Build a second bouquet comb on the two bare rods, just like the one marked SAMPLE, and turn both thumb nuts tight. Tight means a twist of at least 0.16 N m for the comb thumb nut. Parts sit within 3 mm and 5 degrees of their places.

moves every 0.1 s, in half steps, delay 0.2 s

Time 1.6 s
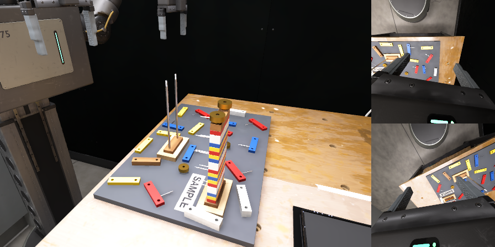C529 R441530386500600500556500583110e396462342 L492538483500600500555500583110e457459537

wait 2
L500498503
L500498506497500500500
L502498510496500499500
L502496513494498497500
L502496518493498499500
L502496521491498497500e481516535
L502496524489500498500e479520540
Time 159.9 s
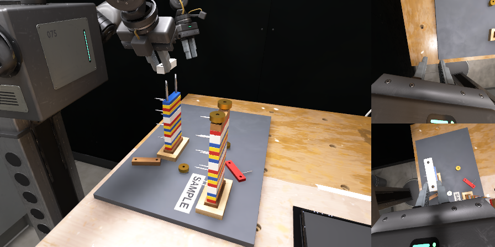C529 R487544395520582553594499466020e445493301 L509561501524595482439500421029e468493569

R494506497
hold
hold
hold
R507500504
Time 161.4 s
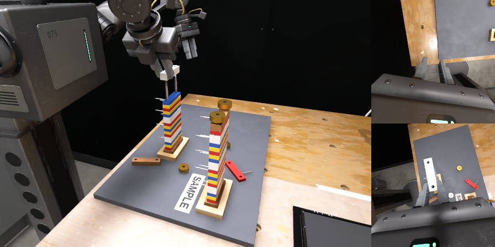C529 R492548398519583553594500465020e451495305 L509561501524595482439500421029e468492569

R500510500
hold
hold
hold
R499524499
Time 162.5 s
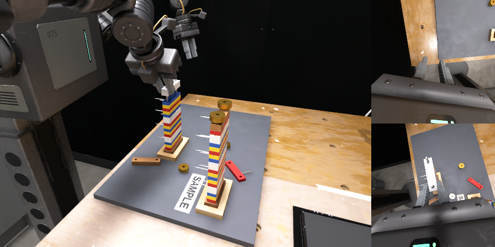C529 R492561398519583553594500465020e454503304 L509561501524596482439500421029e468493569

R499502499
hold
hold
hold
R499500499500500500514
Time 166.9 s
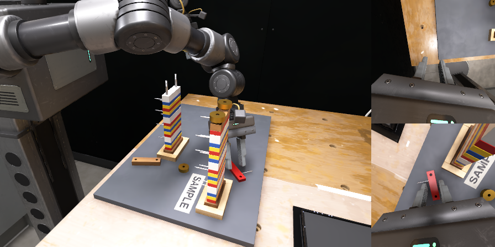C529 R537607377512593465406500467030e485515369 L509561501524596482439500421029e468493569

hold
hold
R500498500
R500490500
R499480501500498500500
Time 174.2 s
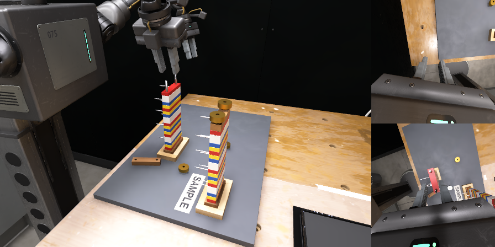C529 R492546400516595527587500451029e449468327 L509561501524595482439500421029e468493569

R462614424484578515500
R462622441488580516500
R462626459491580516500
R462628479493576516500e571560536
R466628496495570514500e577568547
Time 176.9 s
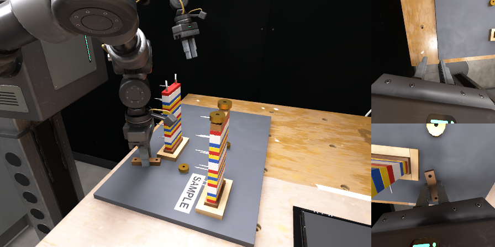C529 R476608387505600500497500400019e476501339 L509561501524595482439500421029e468493569

R497460500500498500500
R493442502500494500500e477446498
R479422508500482500500e467426500
R467406515499466501500e458412504
R460390526499448501500e448406503
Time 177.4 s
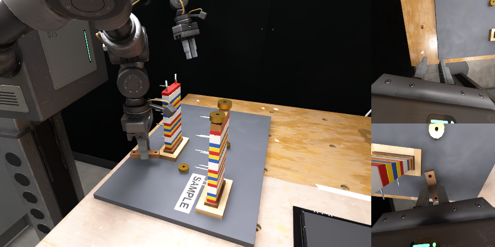C529 R475598388505600500502500400019e472492339 L509561501524596482439500421029e468492569

R463382534500434503500e441406505
R475384539500424503500e441414505
R490388543501420501500e444426508
R510394545500418500500e451440509
R527398547500420500500e458450516
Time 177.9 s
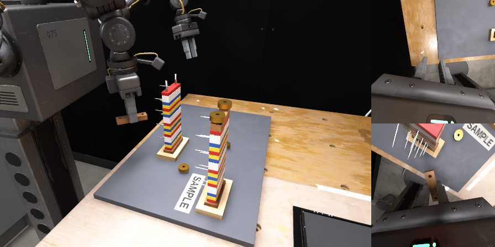C529 R468572395504600502552500415019e459471340 L509561501524595482439500421029e468492569

R543408548500426500500e470460524
R555416543501434501500e480468530
R559436533500450500500
R557456523501466499500
R543478513501482499500
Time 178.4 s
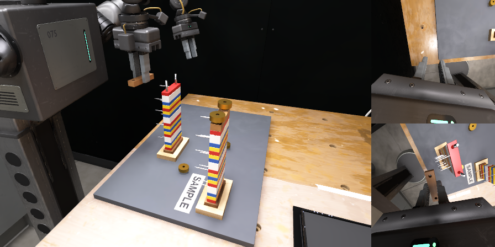C529 R478550405502600504590500456019e452461346 L509561501524595482439500421029e468492569

R530490506500492500500
R516498501
hold
hold
hold
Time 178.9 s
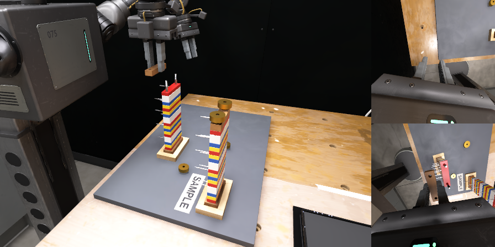C529 R484547407502600504593500464019e453461349 L509561501524595482439500421029e468492569

R500500500
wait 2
R510500498
R521502495501498499500
R529504492
R532506492
R532508492
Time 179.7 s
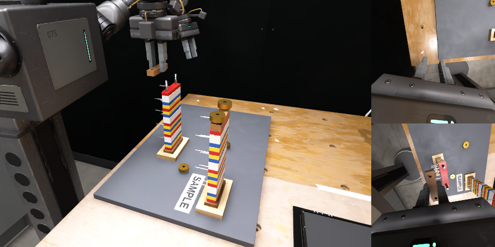C529 R487548407502600505594500465019e454462349 L509561501524595482439500421029e468492569

R532508492
R522508494
R514506497
R504504498
R501504499
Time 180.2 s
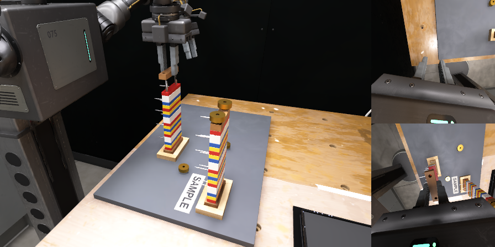C529 R494550405502600505594500465019e456464350 L509561501524595482439500421029e468492569

R500508500
R500510500
R500508500
hold
hold
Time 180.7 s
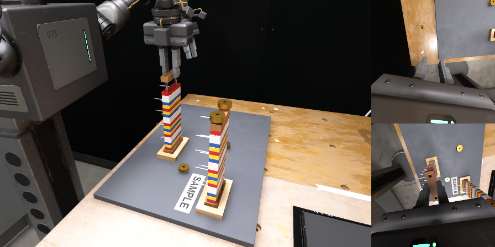C529 R494551405502600505594500465019e457465350 L509561501524595482439500421029e468492569

hold
R500520500
R500538500
R500538500
R500520500
hold
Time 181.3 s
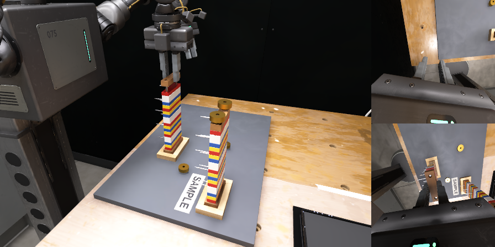C529 R494556405502600505594500465019e460467350 L509561501524595482439500421029e468492569

hold
hold
hold
hold
R499500499500500500515
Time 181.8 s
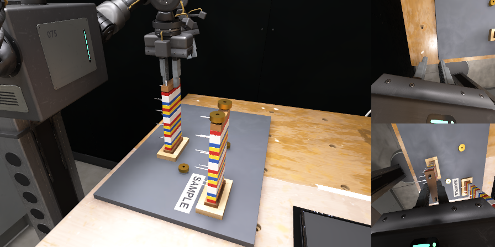C529 R494557405502600505594500465019e460468350 L509561501524595482439500421029e468492569

R499500499500500500510
hold
hold
R500494500
R500482500
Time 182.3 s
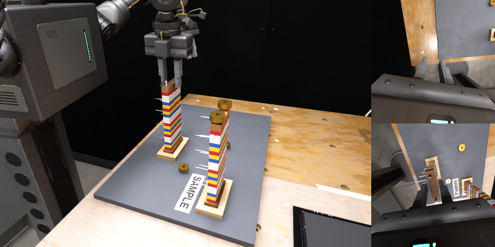C529 R494557405502600505594500465029e460468350 L509561501524595482439500421029e468492569

R503460500e479476508
R507436496499500501500
R532448486494506503509
R574494473490514505500
R606554471487520505500
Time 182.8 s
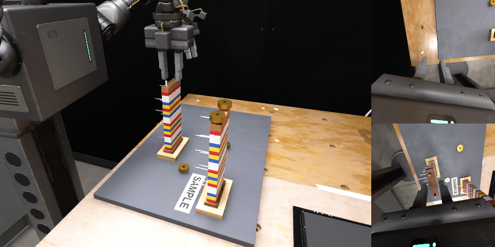C529 R495549404502600505594500465029e456463352 L509561501524596482439500421029e468492569

R617596480489522506500
R605620496492520503500
R589630510497516500500
R577634517501514496500
R570636522504512496500
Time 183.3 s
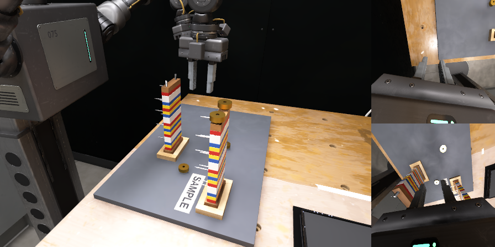C529 R518565400497600497587501451038e471479366 L510561501524596482439500421029e468492568

R560628523504508496500
R549612524504504496500e539604525
R535584519e528584517
R519558512501502496500e519564509
R509532505
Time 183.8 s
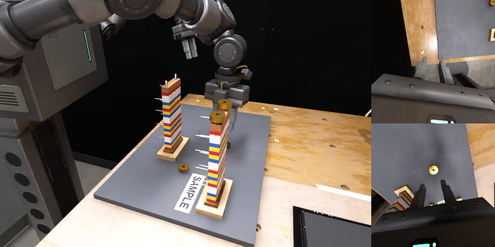C529 R533595406499600500583501445038e482504374 L509561501524596482439500421029e468493569

R502514504
hold
hold
R500500500
R500502500
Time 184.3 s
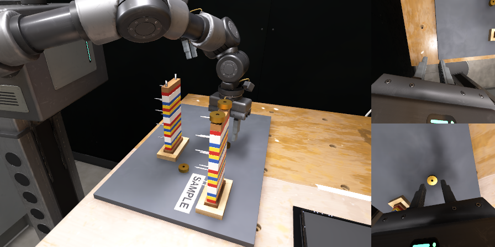C529 R535600407500600500583500444038e483508375 L509561501524595482439500421029e468493569

R501512501
R502522504
R500534506
R500538506
R500532503e506530503
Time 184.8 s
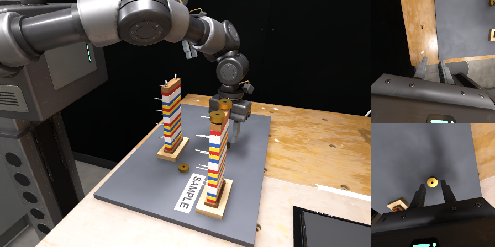C529 R535603407500600500583500444038e484511376 L509561501524595482439500421029e468493569

R500520500500500500479e504524498
Re503514497
hold
R500500500
hold
